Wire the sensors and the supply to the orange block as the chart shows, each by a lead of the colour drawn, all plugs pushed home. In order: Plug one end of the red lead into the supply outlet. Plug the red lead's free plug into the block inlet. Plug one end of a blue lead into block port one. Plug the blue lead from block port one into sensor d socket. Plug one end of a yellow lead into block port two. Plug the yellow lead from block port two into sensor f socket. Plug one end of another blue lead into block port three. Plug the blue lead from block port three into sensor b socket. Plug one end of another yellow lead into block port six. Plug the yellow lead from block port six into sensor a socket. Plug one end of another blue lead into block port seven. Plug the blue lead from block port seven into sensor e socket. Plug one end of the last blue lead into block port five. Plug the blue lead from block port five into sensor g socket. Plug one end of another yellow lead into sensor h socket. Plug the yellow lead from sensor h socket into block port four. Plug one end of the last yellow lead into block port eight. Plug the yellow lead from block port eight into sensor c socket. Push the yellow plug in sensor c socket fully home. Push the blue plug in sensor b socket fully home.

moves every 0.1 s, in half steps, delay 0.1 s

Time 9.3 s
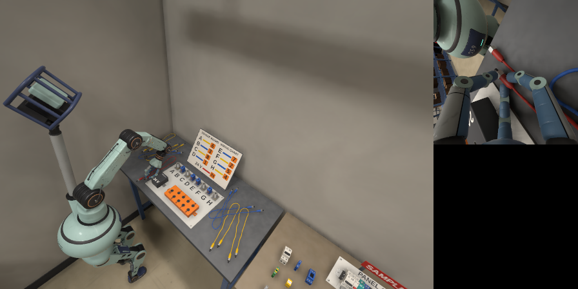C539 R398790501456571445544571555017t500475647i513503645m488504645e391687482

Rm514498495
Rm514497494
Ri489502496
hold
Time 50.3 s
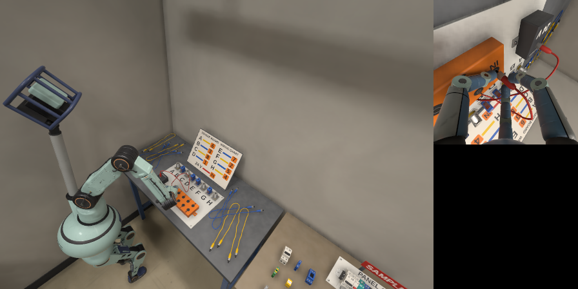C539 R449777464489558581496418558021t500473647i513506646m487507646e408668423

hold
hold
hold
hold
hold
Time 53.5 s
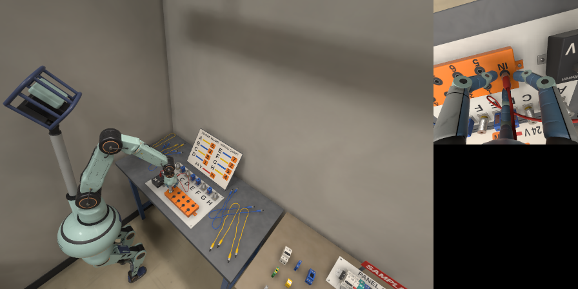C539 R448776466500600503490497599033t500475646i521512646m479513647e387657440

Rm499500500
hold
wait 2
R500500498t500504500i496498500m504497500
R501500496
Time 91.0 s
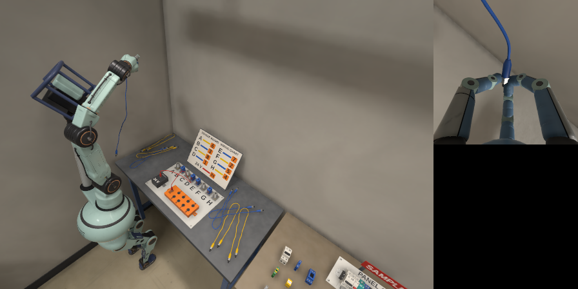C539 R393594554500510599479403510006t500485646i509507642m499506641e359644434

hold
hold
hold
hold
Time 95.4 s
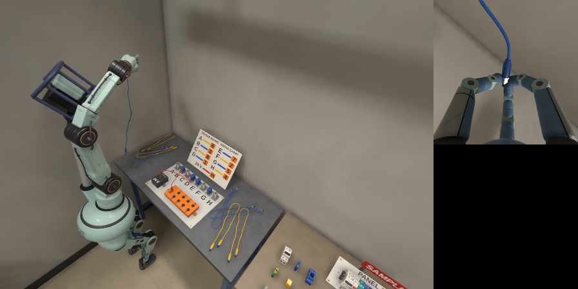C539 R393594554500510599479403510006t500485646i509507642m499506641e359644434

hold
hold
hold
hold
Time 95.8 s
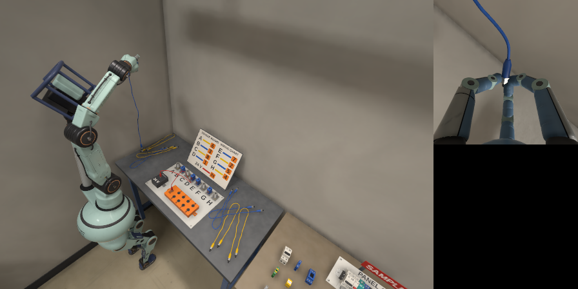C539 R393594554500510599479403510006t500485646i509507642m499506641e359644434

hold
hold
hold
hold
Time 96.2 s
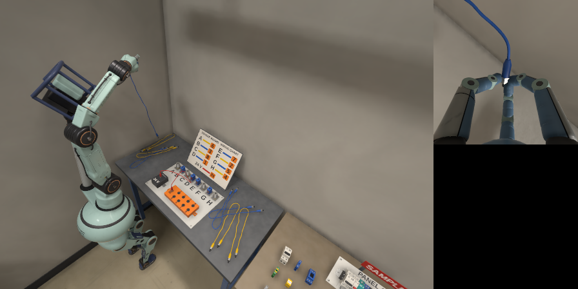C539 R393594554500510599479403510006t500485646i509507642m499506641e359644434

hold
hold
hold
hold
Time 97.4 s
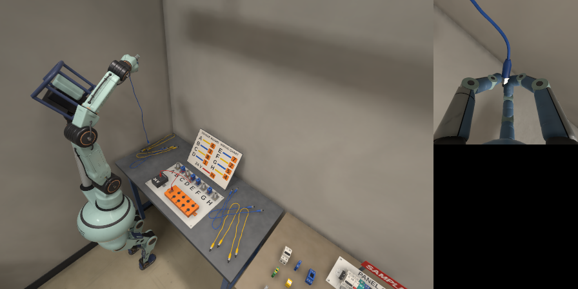C539 R393594554500510599479403510006t500485646i509507642m499506641e359644434

hold
hold
hold
hold
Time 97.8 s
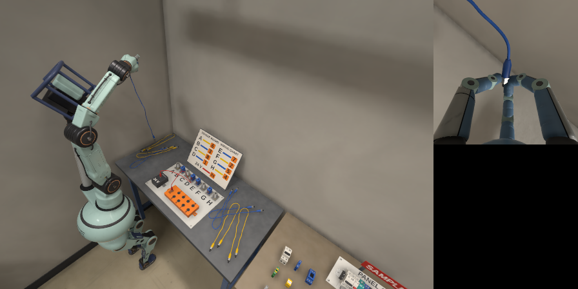C539 R393594554500510599479403510006t500485646i509507642m499506641e359644434

hold
hold
hold
hold
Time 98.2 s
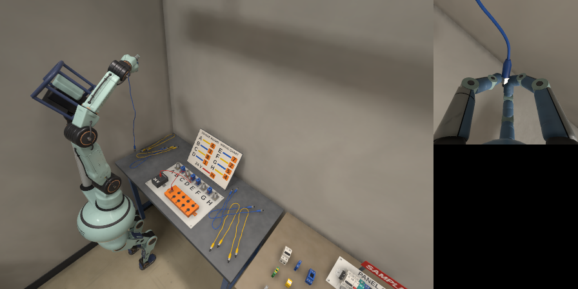C539 R393594554500510599479403510006t500485646i509507642m499506641e359644434

hold
hold
hold
hold
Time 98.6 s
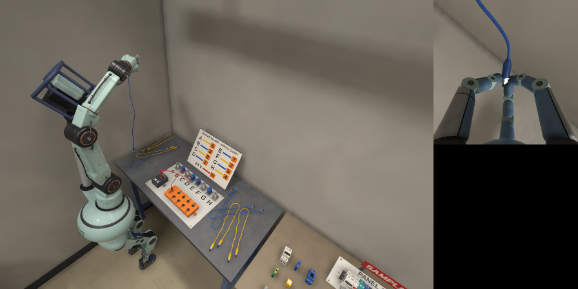C539 R393594554500510599479403510006t500485646i509507642m499506641e359644434

hold
hold
hold
hold
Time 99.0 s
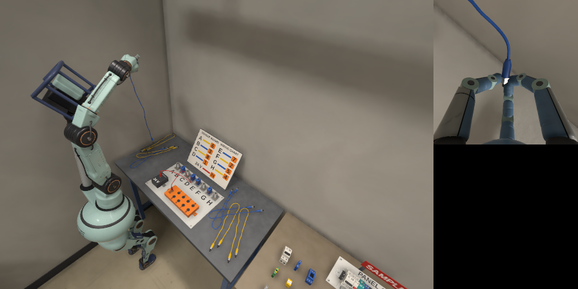C539 R393594554500510599479403510006t500485646i509507642m499506641e359644434

hold
hold
hold
hold
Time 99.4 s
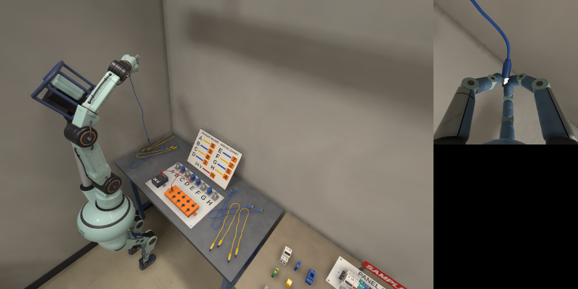C539 R393594554500510599479403510006t500485646i509507642m499506641e359644434

Rt500533476i472482475
hold
hold
hold
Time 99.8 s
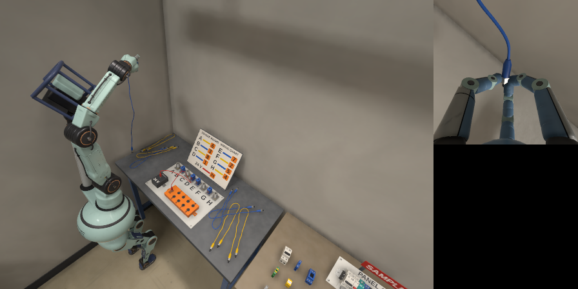C539 R393594554500510599479403510006t500485646i509507642m499507641e359644434

hold
hold
hold
hold
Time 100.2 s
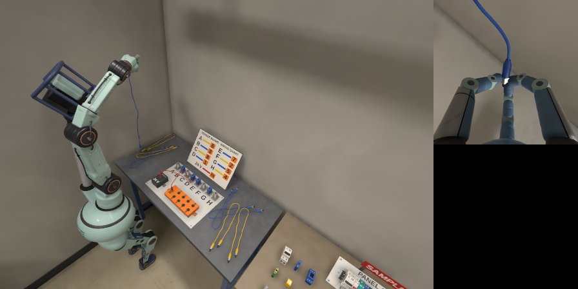C539 R393594554500510599479403510006t500485646i509507642m499507641e359644434

hold
hold
hold
hold
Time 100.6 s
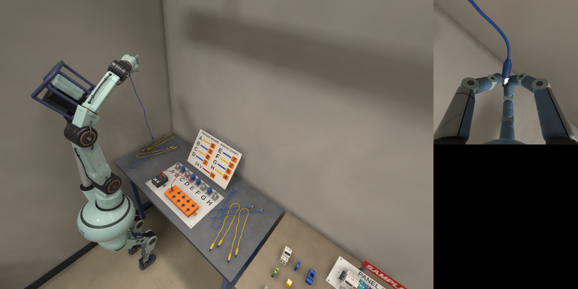C539 R393594554500510599479403510006t500485646i509507642m499507641e359644434

hold
hold
hold
hold
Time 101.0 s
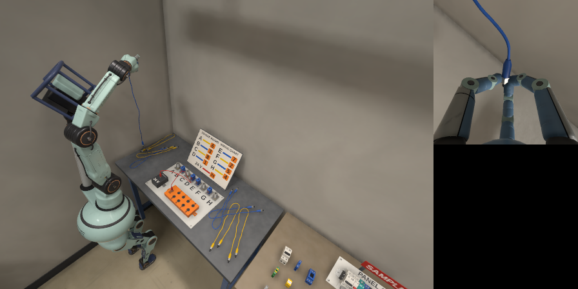C539 R393594554500510599479403510006t500485646i509507642m499507641e359644434

hold
hold
hold
hold
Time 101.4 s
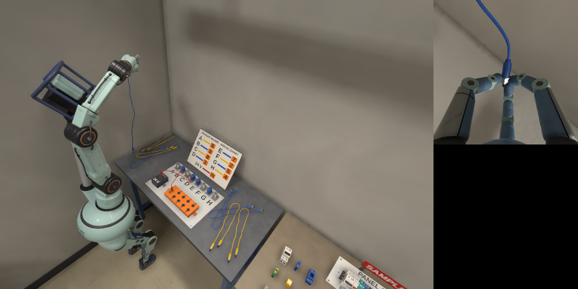C539 R393594554500510599479403510006t500485646i509507642m499507641e359644434

hold
hold
hold
hold
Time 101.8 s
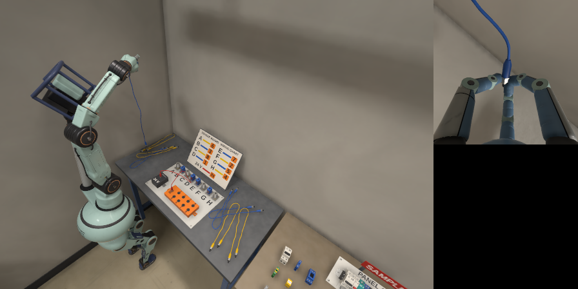C539 R393594554500510599479403510006t500485646i509507642m499507641e359644434

hold
hold
hold
hold
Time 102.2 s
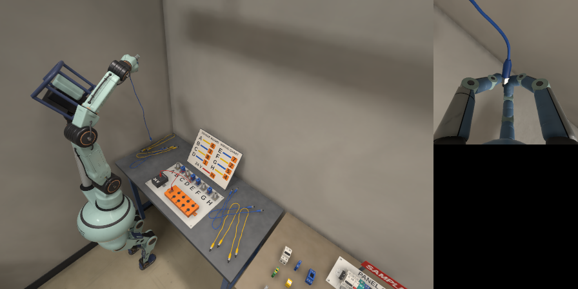C539 R393594554500510599479403510006t500485646i509507642m499507641e359644434

hold
hold
hold
hold
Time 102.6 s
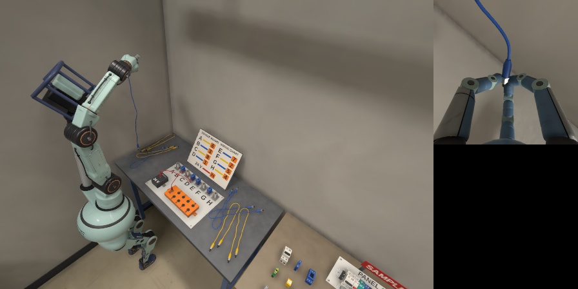C539 R393594554500510599479403510006t500485646i509507642m499507641e359644434

hold
hold
hold
R500512500
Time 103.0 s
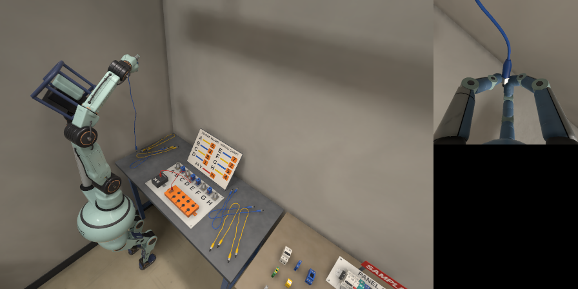C539 R393594554500510599479403510006t500485646i509507642m499507641e359644434

R500524500
R500540498
R500554498
R501572496t500531479i474483478m522481477
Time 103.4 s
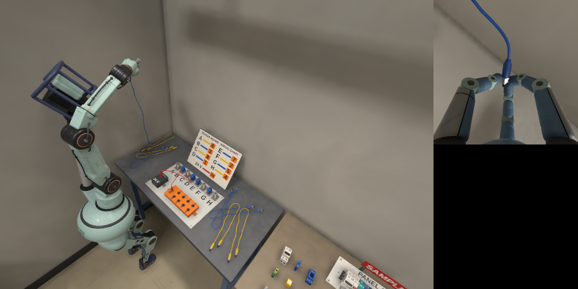C539 R393603554500510600479403510006t500485646i509507642m499507641e355645429

R502580490t500526484i479487485m516484484
R507554471
R515514450496502499500t500529481i476485480m520482480
R519470442491502494500t500532478i473482476m523481476
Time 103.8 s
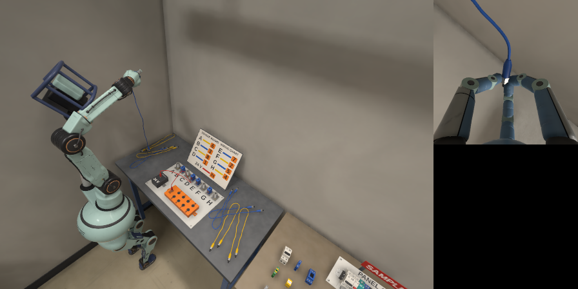C539 R395614547500510599479403510007t500485646i509508643m499507641e347646423

R517440442486502489500t500533477i471481474m524480474
R518460444477502483500
R518498446470500476500
R517550464464498473500
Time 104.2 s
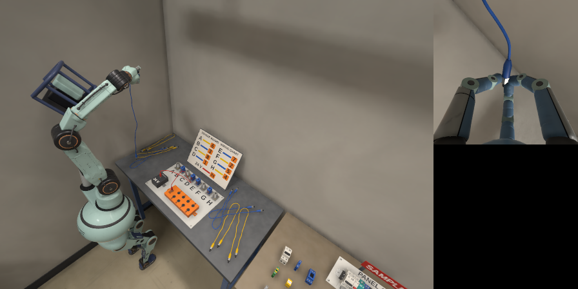C539 R398607535503526597467409525006t500485646i509508642m499507641e342646433

R518594489462496473500
R526610515464494473500
R536610535468492476500
R547606552473490481500
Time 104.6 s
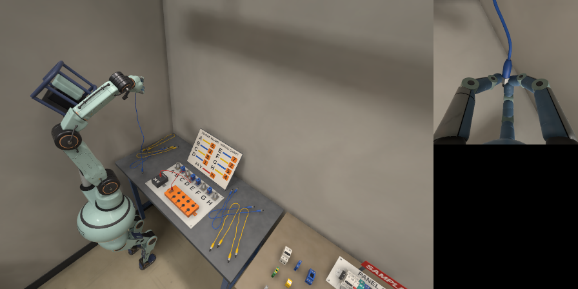C539 R403627535507546589450425543006t500485646i509508642m499507641e344646431

R554598559477490483500
R559592564479492484500
R561586566480492486500
R563582567482490488500
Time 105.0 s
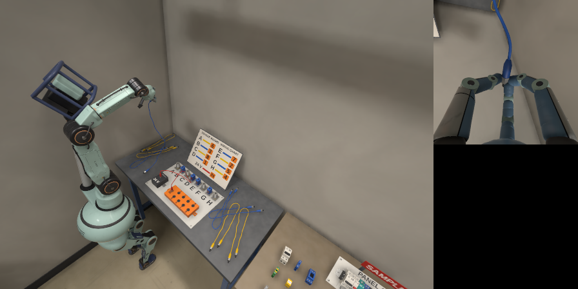C539 R417651550507561579437441551006t500485646i509508642m499507641e358644440

R565582567482490487500
R567580565482490487500
R568576563482488487500
R568574561482486487500
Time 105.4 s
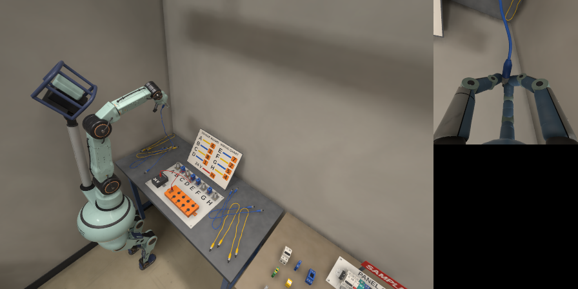C539 R431669565507571570427455552006t500485646i509508642m499507641e372646456

R569572558482484487500
R569574547478482486500
R564580536477478483500
R548592513473474483500
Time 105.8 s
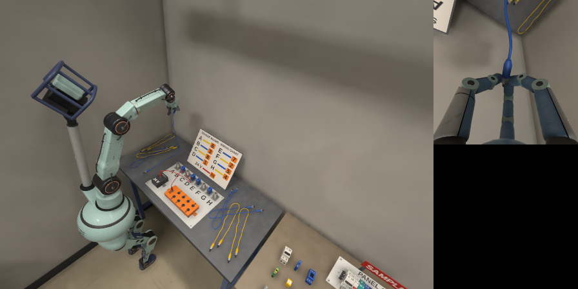C539 R446686575506581558416472547006t500485646i509508642m499507641e387654474

R531600487471470482500
R505596462472470485500
R484588446478472488500
R469582437479476490500
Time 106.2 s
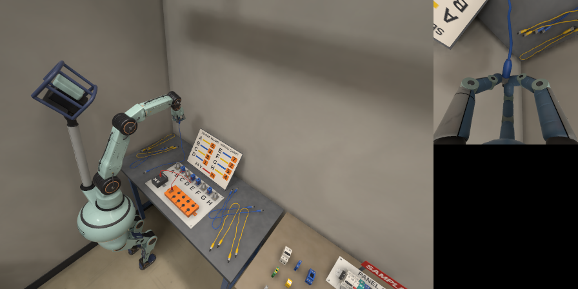C539 R448708568504591542405490530006t500485646i509508642m499507641e389655476

R463578434481478492500
R459578435483480495500
R455576437485482495500
R449578436485482495500
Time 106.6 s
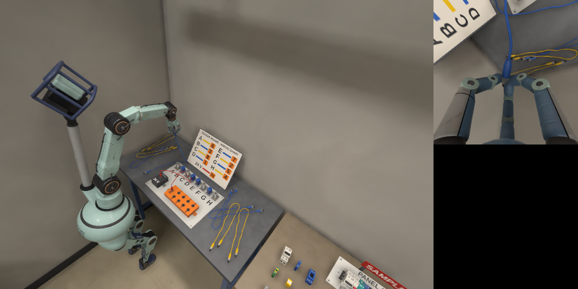C539 R440725553503595531401498515006t500485646i509508642m499507641e382650468

R447576435486480497500
R445576437486480497500
R442574438486482497500
R434574439486482497500
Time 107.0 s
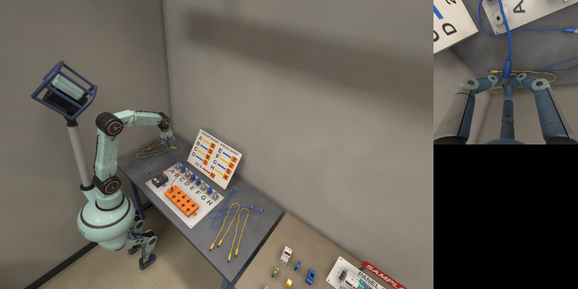C539 R429740541502597524400502502006t500485646i509508642m499507641e378648463

R428574440486480499500
R422570439486478499500
R415566442486478499500
R408558446486478499500
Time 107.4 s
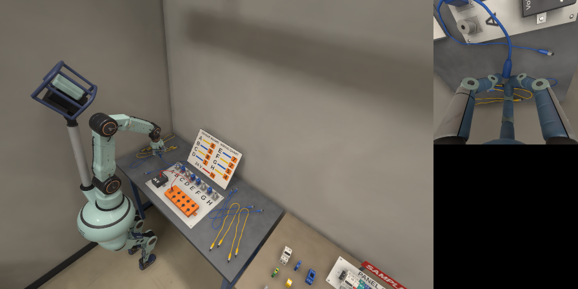C539 R410758526501599513401503484006t500485646i509508642m499507641e372646457

R403554452486476501500
R398556457483474503500
R405560462483472503500
R430574473485474503500
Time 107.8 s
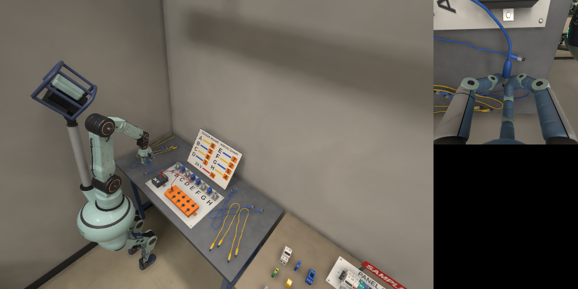C539 R391769516499600503405500468006t500485646i509508642m499507641e370645456

R459586480487480504500
R489576484493488503500
R509556485
R515536484
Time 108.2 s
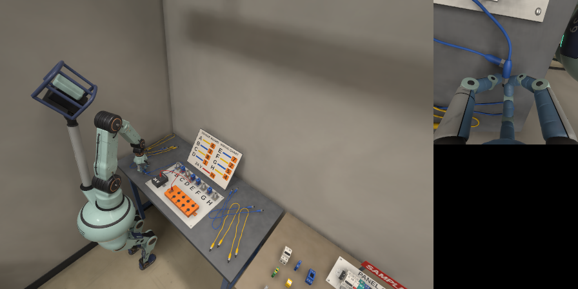C539 R384786512498600495410496456006t500485646i509508642m499507641e374649469

R512522488
R507516493
hold
hold
